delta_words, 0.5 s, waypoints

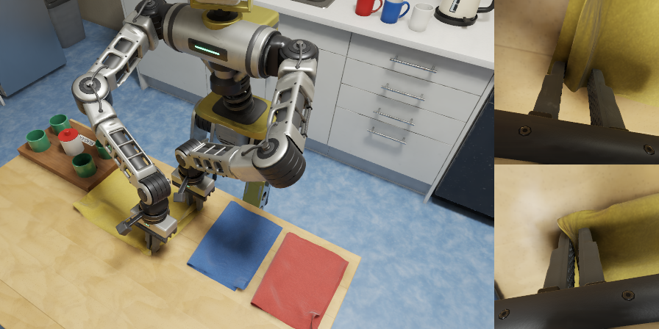R -239 874 536, -16 98 -11, -86 -8 50, 6. L -143 875 678, -4 100 3, -86 -5 51, 25. Base. Camera 1691, 1 72 69, 100 -1 0

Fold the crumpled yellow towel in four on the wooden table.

R down 3 away 1 tipaway 0 open 1 L left 8 down 3 away 4 tipaway 0 close 13 B500500500
